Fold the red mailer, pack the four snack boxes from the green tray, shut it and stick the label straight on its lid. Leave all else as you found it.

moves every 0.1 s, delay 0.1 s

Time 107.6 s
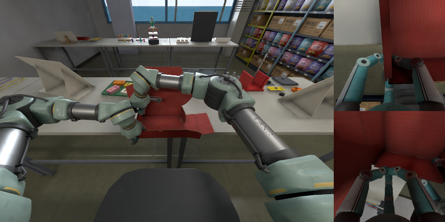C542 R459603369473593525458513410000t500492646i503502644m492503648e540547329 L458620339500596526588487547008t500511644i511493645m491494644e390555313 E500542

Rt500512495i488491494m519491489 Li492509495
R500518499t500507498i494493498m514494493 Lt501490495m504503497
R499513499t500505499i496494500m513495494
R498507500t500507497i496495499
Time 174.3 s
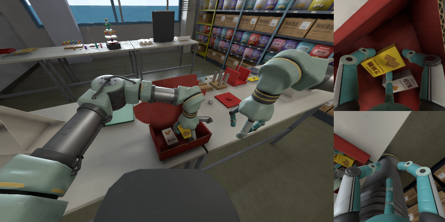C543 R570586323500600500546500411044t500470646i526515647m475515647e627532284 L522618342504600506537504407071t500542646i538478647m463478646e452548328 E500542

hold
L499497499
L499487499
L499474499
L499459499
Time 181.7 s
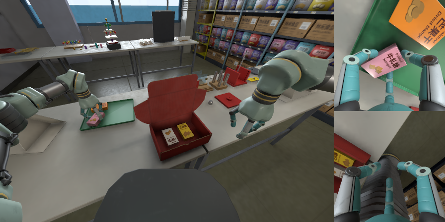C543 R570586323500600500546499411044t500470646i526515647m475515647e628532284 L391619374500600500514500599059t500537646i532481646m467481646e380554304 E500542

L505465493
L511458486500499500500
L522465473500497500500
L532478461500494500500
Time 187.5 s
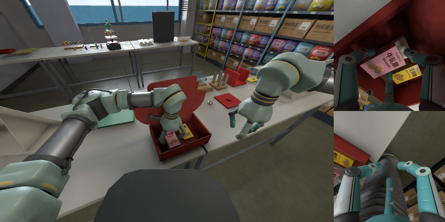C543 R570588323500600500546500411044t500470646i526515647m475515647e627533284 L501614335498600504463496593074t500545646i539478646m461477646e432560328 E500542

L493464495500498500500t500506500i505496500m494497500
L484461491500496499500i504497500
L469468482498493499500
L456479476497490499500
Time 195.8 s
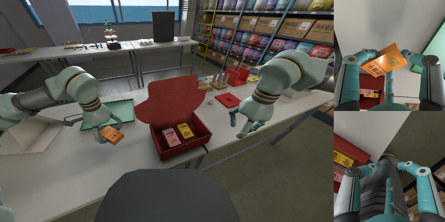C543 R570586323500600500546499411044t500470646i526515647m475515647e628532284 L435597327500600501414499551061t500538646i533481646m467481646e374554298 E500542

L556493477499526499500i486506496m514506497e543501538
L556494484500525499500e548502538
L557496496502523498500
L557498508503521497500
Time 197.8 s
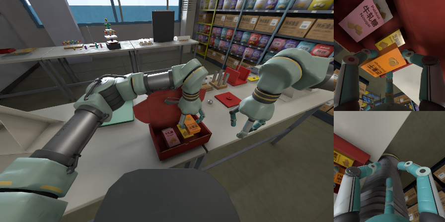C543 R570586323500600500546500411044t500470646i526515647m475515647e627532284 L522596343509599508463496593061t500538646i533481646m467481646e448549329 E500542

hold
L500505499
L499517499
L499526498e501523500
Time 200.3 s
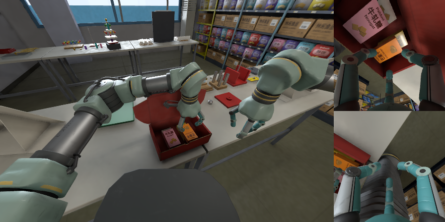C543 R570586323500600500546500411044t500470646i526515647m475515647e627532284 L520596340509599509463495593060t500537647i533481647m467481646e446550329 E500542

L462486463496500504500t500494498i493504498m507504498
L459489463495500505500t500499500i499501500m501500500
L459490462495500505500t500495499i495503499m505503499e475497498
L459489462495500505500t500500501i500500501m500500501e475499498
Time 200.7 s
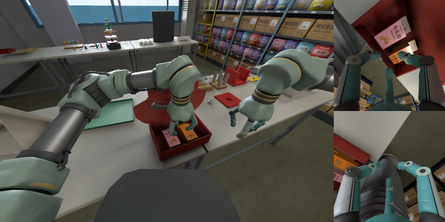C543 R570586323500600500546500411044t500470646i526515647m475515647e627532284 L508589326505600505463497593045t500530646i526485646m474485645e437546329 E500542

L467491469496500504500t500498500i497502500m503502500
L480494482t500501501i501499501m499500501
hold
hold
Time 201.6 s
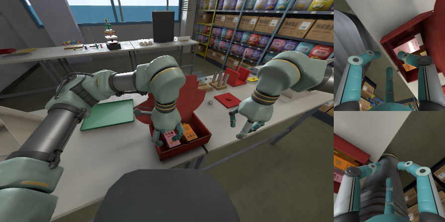C543 R570587323500600500546500411044t500470646i526515647m475515647e627532284 L496587315500600500463500593044t500530647i526485647m474485646e430546328 E500542

L497500499
hold
hold
hold
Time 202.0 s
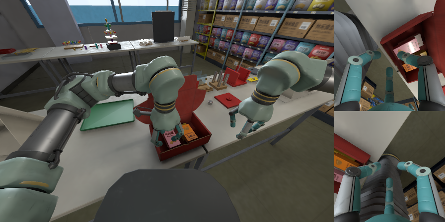C543 R570587323500600500546500411044t500470646i526515647m475515647e627532284 L496587315500600500463500593044t500530647i526485647m474485646e429547328 E500542

hold
B497494505
B492484514
L501498498 B487472524
B482462533
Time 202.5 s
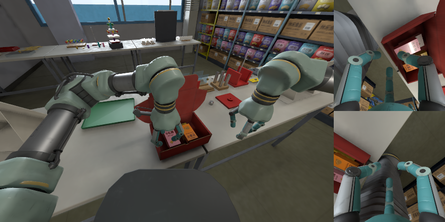C543 R570587323501600499546499411044t500470646i526515647m475515647e628532282 L496588315501600500463501593044t500530647i526485647m474485646e431547328 E500542

B478453540
B476446546
B474441550
B473440552
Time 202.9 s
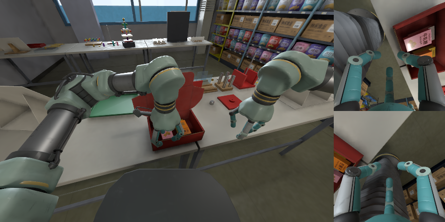C543 R570587323500600500546500411044t500470646i526515647m475515647e626532283 L496587315500600500463500593044t500530647i526485647m474485646e429546331 E500543

B473440552
B475443549
B477448544
B480456538
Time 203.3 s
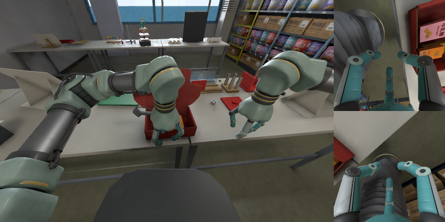C542 R570587324500600500546500411044t500470646i526515647m475515647e625532284 L495587315500600500463500593044t500530647i526485647m474485646e428547331 E500543

L498499500500500500500 B484465530
L497499500 B489476521
B494488511
hold
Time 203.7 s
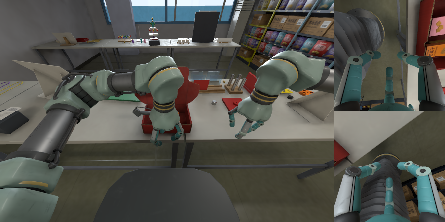C542 R569587324500600500546500411044t500470646i526515647m475515647e625532285 L495587316500600500463500593044t500530647i526485647m474485646e427546329 E500543

hold
hold
hold
hold
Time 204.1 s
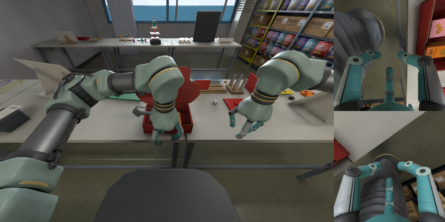C543 R570587323500600499546499411044t500470646i526515647m475515647e628532284 L496587315500600500463500593044t500530647i526485647m474485646e430546328 E500542

hold
hold
hold
R488489515494508507500t500504500i496498500m503498500 L486491515498497492500t500496500i497502500m503502500
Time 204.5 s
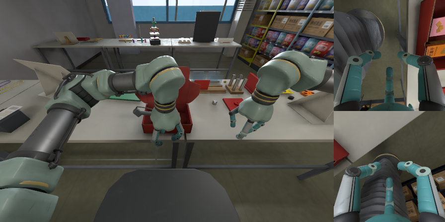C543 R570587323500600500546500411044t500470646i526515647m475515647e627532284 L496587315500600500463500593044t500530647i526485647m474485646e429546328 E500542

R479480529488516515500t500507498i490494496m510494496 L474482530496493485500t500497499i496502499m504502499
R471473541484522520500t500502501i497498500m502498500 L463477542495490479500t500497500i498502500m502501500
R469472543483522521500t500508498i489494496m511493496 L461476544494490478500t500497499i496502499m503502499
R470472542483522522500t500517493i480488489m520488489 L463476543495491478500t500493498i492505497m508504497
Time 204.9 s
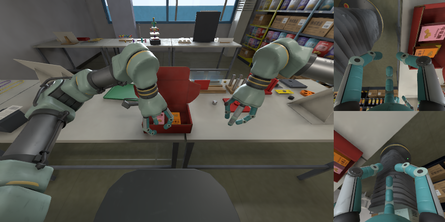C543 R562581333481597487529493405032t500474646i520512645m480511646e623532290 L487582326518598496457512589037t500526646i523487646m477487646e415550325 E500542

R472473541483523522500t500498500i504502501m496502501 L464476542495491478500t500499500i498501500m502501500
R472474541483523522500t500492503i511506505 L465476541495491479500t500503501i502499501m498499501
R472474541483523521500m486508506 L464477542494490479500m496498502
R471474541484523521500 L464477542495490479500t500502501
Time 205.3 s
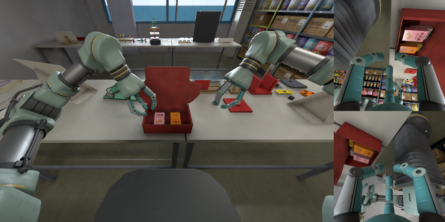C543 R551571348451584476506476403029t500476646i519511645m481511645e615534301 L475573341545589493453530583033t500525646i521488646m479488646e398556317 E500542

R471474540484523521500 L463477542495490478500
R474477539483523522500 L464477542495490478500
R479480537483523522500 L466477542495490478500
R487486535482524523500 L474481542494489476500e504512502
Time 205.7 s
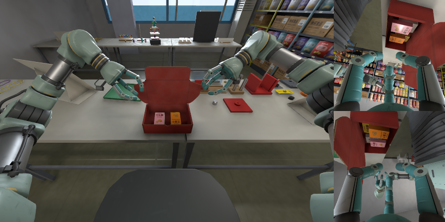C543 R541561363424562478488454412035t500474646i522513647m478513646e607539309 L463564357568573494454549574035t500526647i522487646m478487646e390559312 E500542

R492490532482524523500 L484484541493488473500
R496493531482525523500 L496489541492486469500
R496494530482525523500 L503490541492485467500
R495493530482525523500 L507492542491484465500
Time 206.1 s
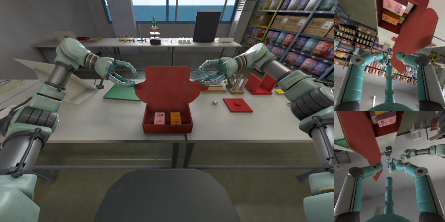C543 R537557376406534493480431430035t500474646i522513647m477513646e604549312 L458558373590545501465570562035t500526647i522487646m478487646e392565312 E500542

R495493528483523522500 L507492539492485467500
R497494519488516515500 L505495526494490477500
hold
R499498500
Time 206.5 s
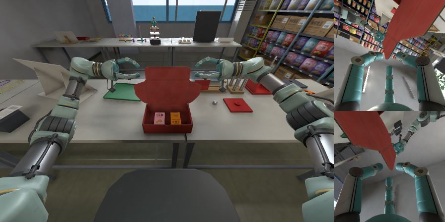C543 R535555386402511513483415449035t500474646i522513647m477513646e607559310 L460555386599511513484585550035t500526647i522487646m478487646e400578314 E500542

hold
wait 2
L500499499
R499499498
hold
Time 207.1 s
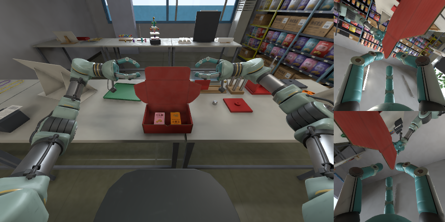C543 R535555387402511514483415450035t500474646i522513647m477513646e607560310 L460555386599511514484585550035t500526647i522487646m478487646e401578314 E500542

R499499498 L500498498
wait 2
R491499501500500501500 L508499502
R483500504499500501500t500504500i496498500m503499500 L516500505499500500500t500495500i497502500m503502500
R477501505m504498500 L522501506m504502500
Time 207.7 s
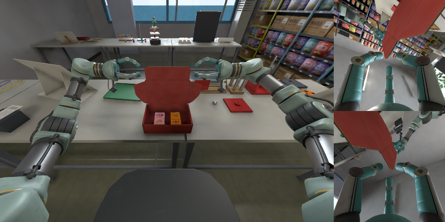C543 R533555387402511514484415450035t500475646i522513647m477513646e607560310 L462555387599511514484585550035t500526647i522487646m478487646e401578314 E500542

R477501505499501500500t500501500i499500500m502499500 L522502505t500496499i496502499m505502499
R477501503t500507497i490494495m510495496 L521501503t500487494i484509492m517509492
R479501500t500503500i497498500m502499500 L520501501t500496499i496502499m504502499
R486500499t500503501i497498501m502499501 L513500499t500490496i488507494m512507494
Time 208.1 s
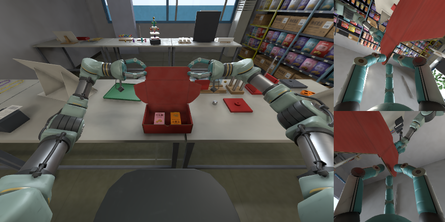C543 R525556389402511514484414451021t500481645i515509645m484509645e602561313 L470556389599511513484585549012t500515644i512493643m489493643e406578317 E500542

Rt500501502i499500502m500499502 Lt500502503i507496504m497499504
Rt500504501i497498501m503498501 Lt500501503m497499504
Rt500505500i496498500m504498500 Lt500502503m498498504
Rt500506500i495497500m505498500 Lt500497501m502501501
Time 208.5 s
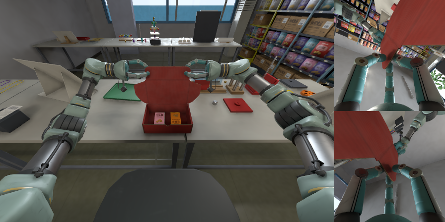C543 R523556389402511515484414451016t500484647i513508647m485508647e601561314 L472556389599511513484585549016t500515646i516491646m488493646e408579317 E500542

Rt500506500i495497500m505497500 Lt500495500m504502500
Rt500506500i495497500m504497500 Lt500495500m505502500
Ri499499500m505497500 Lt500495500m504502500
Rt500500499m505497499 Lt500495500m505502500
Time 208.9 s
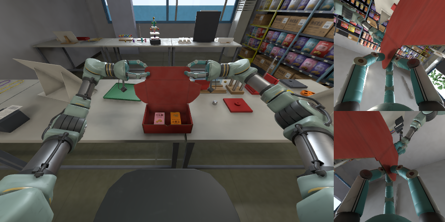C543 R523556389402511515484414451006t500490648i510506648m490505647e601561314 L472556389599511513484585549011t500510647i518490646m491495647e408579317 E500542

Rm506497500 Lt500495500m505503500
Rt500509495i487493493m509495494 Lt500491495i489507495m512507492
Rt500522488i473485480m523487481 Lt500485490i481511489m519512485
Rt500530479i463479465m533482466 Lt500499499i498501501m502502499
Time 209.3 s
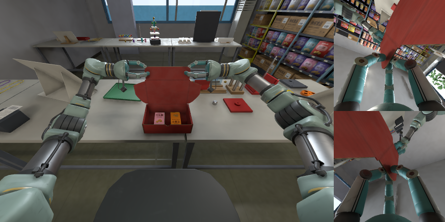C543 R523556389402511515484414451001t500492646i510505647m494503647e601561314 L472556389599511513484585549002t500505646i512493644m495495647e408579317 E500542

Rt500530478i462478463m534481465 Lt500495498i498501500m507506496
Lt500483490i484509490m522514483
R500498498i463478464 Lt500473481i472516477m533520468
Lt500479485i478512483m527518475
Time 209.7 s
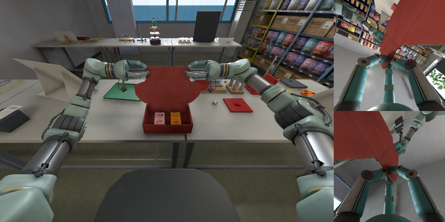C543 R523557389402511514484414451000t500494645i508505647m495503646e601561314 L472556389599511513484585549000t500505646i510494644m495496647e408579317 E500542

Lt500478485i479513484m528518475
Lt500477484i477514482m530519472
Li476514481
R500498497i464478464 L500498497t500475482i474515479m532521469
Lt500473479i472517475m535522464
Lt500472478i471517474m536523462
R500499497502500500500 L499498497502500500500
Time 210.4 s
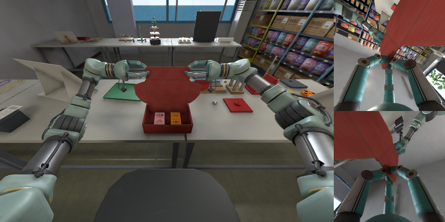C543 R523556389402511514484415451000t500494645i508505647m495503646e601561313 L472556389599511513484585549000t500504645i510494643m496495646e408579317 E500542

R500499495513499498500i463478464 L499499494513502501500
R500500491525498496500 L499500491525503503500
R500501489534497495500 L500500489534504504500e500508497
R500502489537496495500 L500502489537504505500e500509497
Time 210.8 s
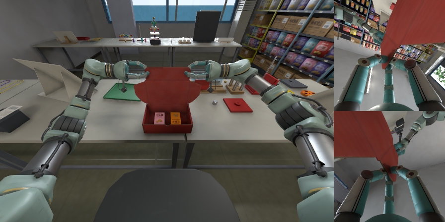C543 R522557388402511514483422439000t500495645i508506647m495503646e602562313 L472556388599510513484578561000t500504645i509494643m496496646e407580316 E500542

R500504489537496494500e504507496 L500504489537504505500m536522462
R500507490537496494500 L500507489537504505500i472519474
R500509489537497494500i466475464 L500509489537504506500
R500511490537496494500m535482465 L500512490538504506500i473520474
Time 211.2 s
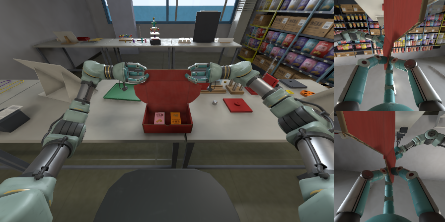C543 R522557384402510514483459410000t500495645i506508646m493502646e605565311 L472557384599510513484541590000t500503645i508492643m494496647e406584315 E500542

R500513492537497494500i467474465 L500514492538504506500
R500515494537496494500 L500516494537504506500i474521475
R500515495537496494500i467475464 L500516495537504506500
R500514495537496494500i466475464 L500515495537503506500i473520474
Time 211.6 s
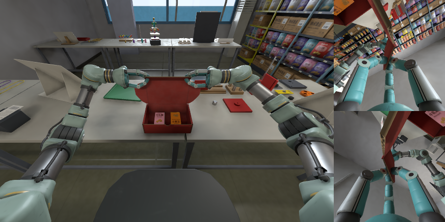C542 R522561381402510515486506401000t500495645i506507646m494502646e606570309 L472560381599510513487495599000t500503645i508493643m495496647e404588313 E500542

R500514495536496494500 L500515496537504505500
R500513496536496494500 L499514497537504505500e502509497
R500514498537496494500 L499515499537504506500e503507498
R500514499537496495500 L500515500537503506500
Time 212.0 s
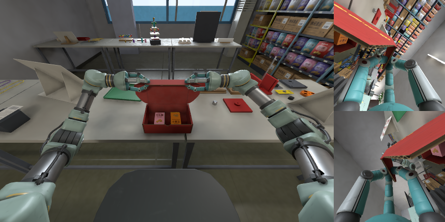C543 R522565380402511514493550414000t500495645i507506647m494502646e606575308 L473565380599509513493450586000t500504645i509493643m495496647e403591310 E500542

R500513501537496494500i465476463 L499514502537503506500
R500512503536496494500 L499513504537504506500
R500511505536496494500 L499512506537504506500
R500511505535496495500 L499512506535503506500
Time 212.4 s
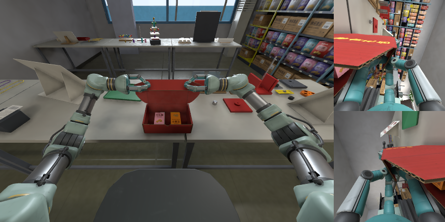C543 R522570380402510515501584446000t500495645i507506647m494502646e604580307 L473570380599509513500416555000t500504645i509493644m494497647e403594309 E500542

R500508503526497496500 L499509505526502505500
R500504501
R500498498493501500500 L499498499494499501500
R500493496476503502500 L500494497477498498500
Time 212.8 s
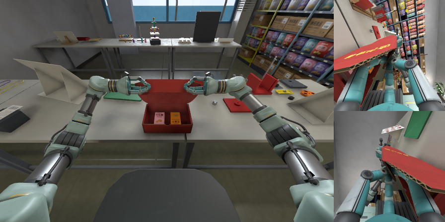C543 R522573382401510514506597477000t500495645i507506647m494502646e602582308 L472573382599509513506403523000t500504645i509493644m494497647e404594310 E500542

R500489494465504504500 L500490495466497496500
R500487494462504505500 L500488494462496496500e501497502
R500486493462503505500t500526481i466477466m532483469 L500487494461496496500
R500486494462504505500t500521486i472480475m526486477 L500487494461496496500
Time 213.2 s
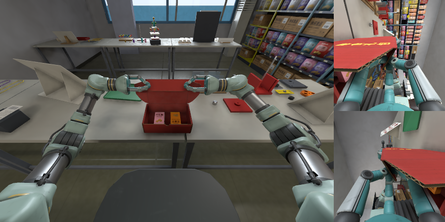C543 R522570380402510515500583445000t500495645i508506647m494502646e604580307 L472570381599509513501416555000t500504645i509494644m495497647e403593309 E500542

R500486496462504505500t500520487i473481476m526486478 L500487496462496496500i471519473
R500486498462504505500 L500487498462496496500
R500485499462504505500i472482476 L500486499462496496500i471518473
R500485499463504505500m525486479 L500486499463496496500m536522463
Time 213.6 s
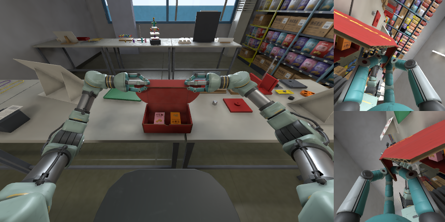C543 R522566379402511515492549413000t500495645i508506647m495503646e606576307 L472566380599510513493451587000t500504645i510494644m495496647e403592310 E500542

R500488499470503505500t500512492i480487484m517490486 L500488499470497496500t500482486i478513482m527517475
R500491499478502504500t500497498i496496494m501499496 L500491498478497497500t500501497i494504496m506505492
R500494499487502502500t500487501i508503499m490506501 L500494499487498499500t500514501i506497502m490495499
R500495499t500487502i509504500m489507502 L499496499494499500500t500514502i508495503m488493501
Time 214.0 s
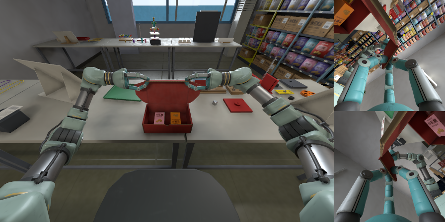C543 R522562379402510514487511401000t500493645i509506647m494503645e607572307 L472562380599510513488489599000t500506645i510494644m495497646e403589311 E500542

R501497499497501500500t500489502i509504501m490507502 L499497499497500500500t500512502i509494503m489493502
R500498499498500500500t500496501i505502501 L500497499498500499500t500505501i505497502
R500498500498500501500t500499500i501501500m498501500 L500497499498500499500i501500500m498499500
R499497499498500501500 L500497499498500500500
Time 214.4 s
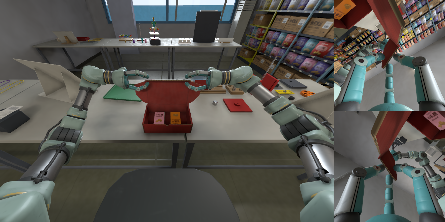C543 R523561380402511515486504401024t500480647i518510647m483510646e607571307 L472561380599510513487496599025t500520646i518489647m483490646e402589311 E500542

R499497499498500500500i499500500 L500497499498500500500
R499497499498500500500 L500498499498500500500e505500503
L500498499
hold
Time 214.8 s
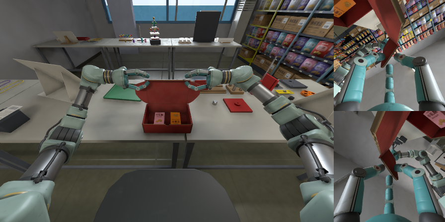C543 R522561380402511515486502401024t500480647i517510647m483510646e607570308 L472560380599510513487499599024t500520647i518490646m483490646e403588311 E500542

L500498499
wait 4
L501499499
hold
hold
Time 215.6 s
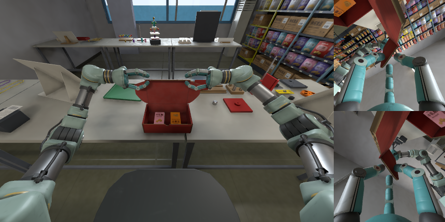C543 R522560380402511514486501401024t500480647i517510647m483510646e607570308 L472560380599510513487499599024t500520647i518490646m483490646e403588312 E500542

hold
R513497497t500496500i504502500m496502500 L487496497t500504500i504498500m496498500
R526495495501500499500t500494500i505503500m495503500 L474495495501500501500t500506500i505497500m495497500
R532495496506498494500 L468495496506502505500
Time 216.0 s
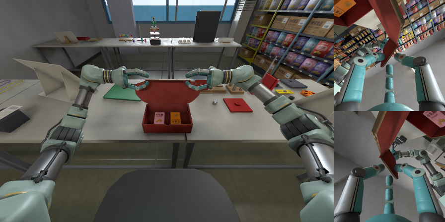C543 R525560379402511514486501401028t500478647i519511647m481511646e607570307 L470560380599510513487499599028t500522647i519489646m481489646e403588311 E500542

R526496498513495489500 L473497498513505511500
R520498501520492483500 L479498501520507517500
R517500503524490479500i501500500 L483499503524509520500
R515500503525490477500 L484500503526509522500
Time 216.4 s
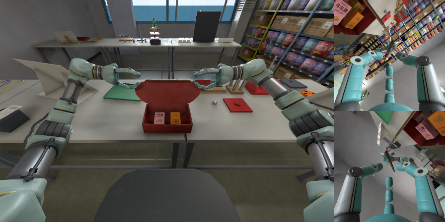C543 R534560380403523511493520402035t500474647i522513647m478513646e610565306 L461560380597523510495481598036t500526647i523487646m478487646e397580311 E500542

R514499502526490477500 L485500502526510523500
R514499501526490478500 L485500501526509523500
R514500502526490478500 L485500501526510522500
R514501502526490477500 L485500502526510522500
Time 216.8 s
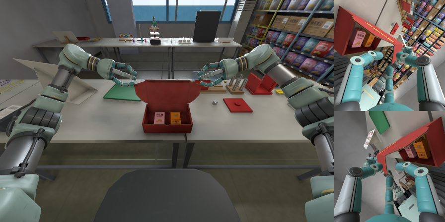C543 R540561381412546511515549414036t500474647i523513647m478513646e609554309 L455561381588546510516452586036t500526647i523487646m478487646e393567313 E500542

R514501502526490477500 L486500502526510522500
R514500501526490477500 L486500502526509523500
R514503502524491478500 L486503502525509522500
R511514506519493483500 L490515506519507516500
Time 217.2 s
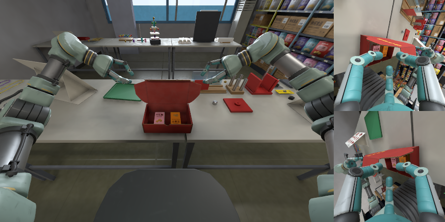C543 R546562382426565518542565437036t500474647i523513647m478513646e610547308 L449562382574565518541435564036t500526647i523487646m478487646e390558312 E500542

R507526511512495489500 L493526510512505510500
R502524510 L498525509506502505500
R500513505502499498500 L499512505
hold
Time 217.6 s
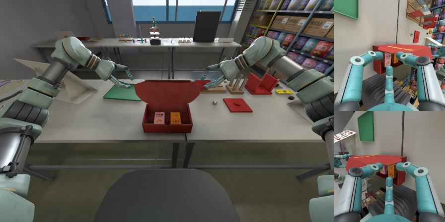C543 R548570386434571524554567449036t500474647i523513647m478513646e610547307 L447570386567571524553432551036t500526647i523487646m478487646e389559311 E500543

hold
hold
hold
hold
